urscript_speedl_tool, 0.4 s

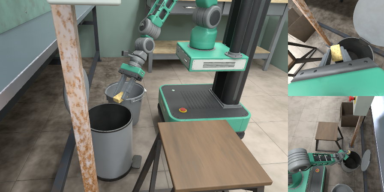R -94 458 794, -40 74 -54, -79 3 62, 36. Camera 945, 2 50 87, 100 -3 0

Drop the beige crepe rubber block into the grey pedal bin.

speedl(in_tool([-0.097, 0.111, 0.132, -0.29, -0.06, 0.29]), a=5)
rq_move(255)
